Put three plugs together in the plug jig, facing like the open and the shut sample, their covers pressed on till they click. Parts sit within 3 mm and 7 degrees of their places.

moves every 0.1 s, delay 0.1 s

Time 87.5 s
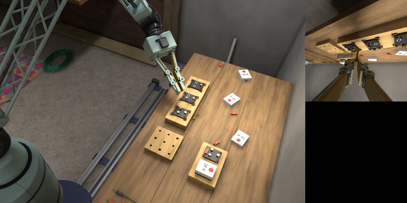C549 R533690437552542426582499557009e444559447

R518510518484469486500
R515512514488473487500
R512513511491478489500
R508513508494485492500
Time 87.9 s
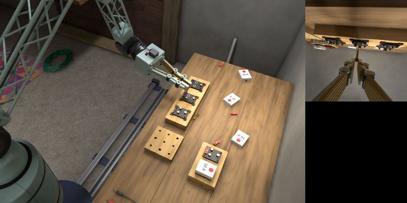C549 R539694443583517446554499584009e445569457

R505512505497491495500
R502508502499496498500
hold
R500500500500500501500
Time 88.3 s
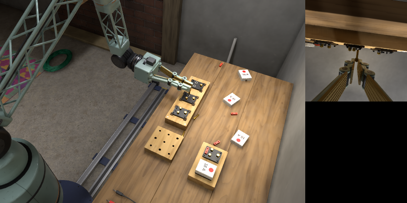C549 R541697444588511453547499588009e448574460

R500500500
hold
R500501500
R500503499
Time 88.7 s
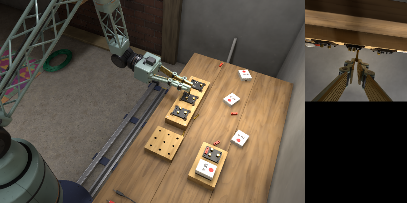C549 R541698444588512453547499588009e448574460

R499506499
R499508500
R500511500
R500513500
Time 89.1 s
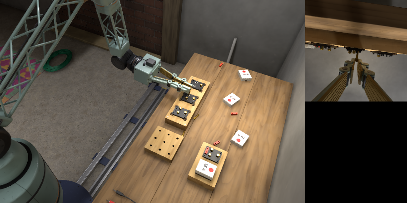C549 R540701444588512453547499588009e449577461

R500511500
R500508500
R500505500
R500502500
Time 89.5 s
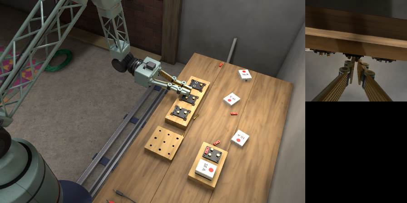C549 R540705444588511453547499588009e450580463

hold
hold
R500500500500500500510
R500500500500500500505
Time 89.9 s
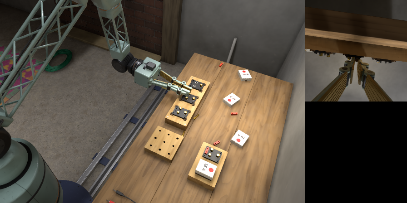C549 R540705444588512453547499588009e450580463

hold
hold
R500498500
R500493499
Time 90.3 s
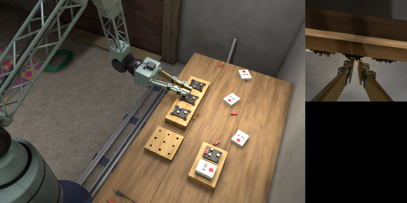C549 R540705444588512453547499588014e450580463

R500487498501503502500
R500484493502511505500
R499484488504519508505
R500487484507526511500
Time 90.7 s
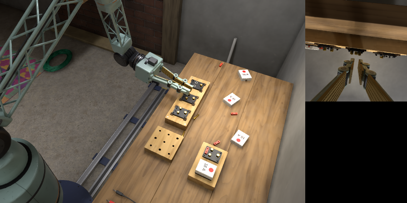C549 R540698441579518442559501581014e448572458

R500488480510529514500
R500491477513531515500
R499493475517531514500
R500496473520530513500
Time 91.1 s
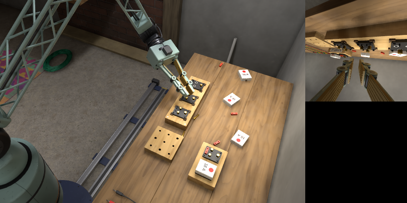C549 R540694432541544420588504548019e453565446

R500496471522529511500
R500498469525528509500
R499500468526527506500
R498501467527525502500
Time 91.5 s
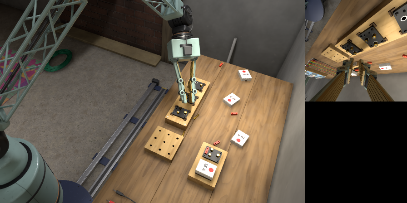C549 R540693420502573432599507510019e463557424

R497503468527524500500
R495505467527523497500
R494509467527523494500
R493513467526522491500
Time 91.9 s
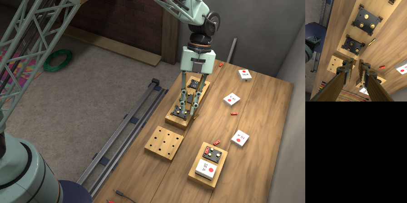C549 R538696406488593466598505479019e463545398

R493518468525520489500
R493522474520517489500
R494524480514513491500
R496522489508508494500
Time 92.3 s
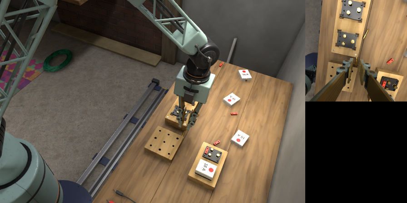C549 R535705396497600497590501456019e458536379

R498516494
R499508499501501499500
hold
hold
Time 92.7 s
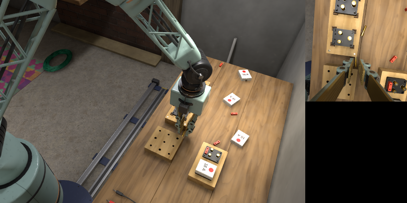C549 R535710394500600500588500453019e459536377

R499500500
hold
hold
R500507500
R499514500
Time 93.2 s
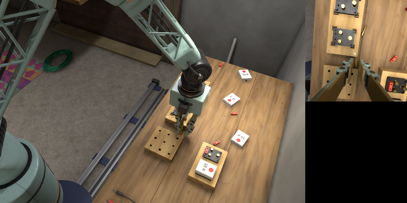C549 R535711394500600500588500453019e460537377

R499517500
R500513500
R500507500
R500502500500500500500
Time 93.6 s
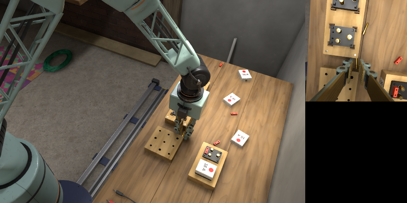C549 R535716394500600500588500453019e463539378

hold
R501500500500500500481
hold
hold
hold
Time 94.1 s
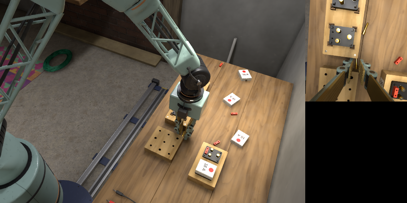C549 R535716394500600500588500453010e463539378

hold
hold
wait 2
R500495500
R500489500
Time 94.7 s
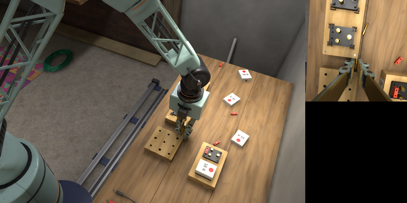C549 R535716394500600500588500453009e463539378

R500479500500499500500
R501474500500498501500
R504476500500494501500
R507483500500490501500
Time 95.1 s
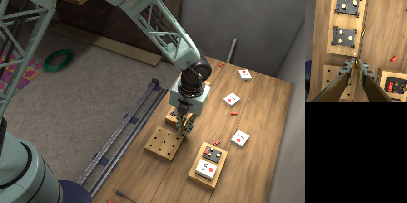C549 R535707394500600500589500455009e457535376

R510490500500486500500
R512495500500483500500
R512502500500482500500
R513508500500483500500
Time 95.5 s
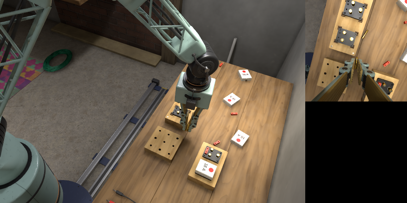C549 R539703394499600500596501472009e458535376

R512513500500484499500
R510518500500486499500
R507522500500489499500
R505523500500493499500
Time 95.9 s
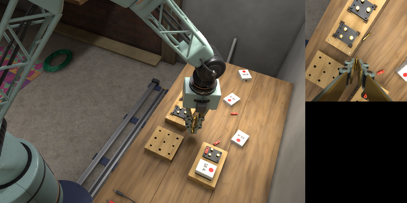C549 R544709394499600500600501498009e465541377

R502518500500497499500
R501512500500499499500
R499504500
hold
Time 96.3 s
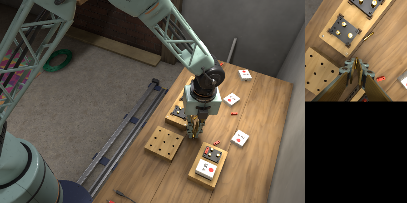C549 R545716394499600500600501503009e468544378

hold
hold
R501500500500500500510
hold
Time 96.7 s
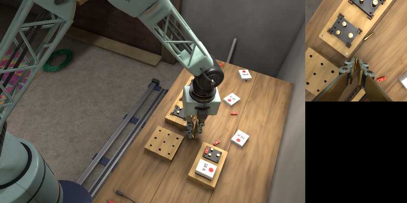C549 R545716394500600500600500503009e468544378

R500500500
hold
hold
R500496500
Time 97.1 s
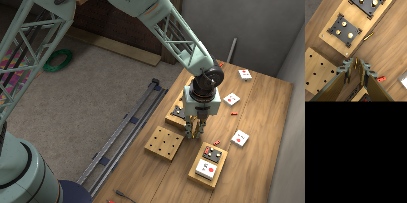C549 R545716394500600500600500503019e468544378

R500491500
R500483497501500500503
R500480493
R500485487502501500500
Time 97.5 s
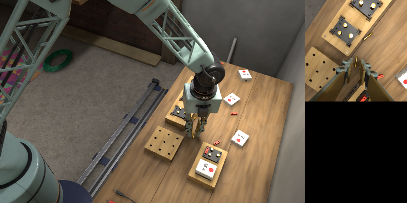C549 R545710393500600501600500503022e465540376

R500495485503502500500
R500502487503502501500
R500503494
R501504498
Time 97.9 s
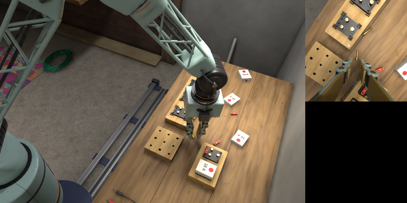C549 R545709388500600504600500501022e465540371

hold
hold
hold
R500507500500499499500
R500514500500498499500
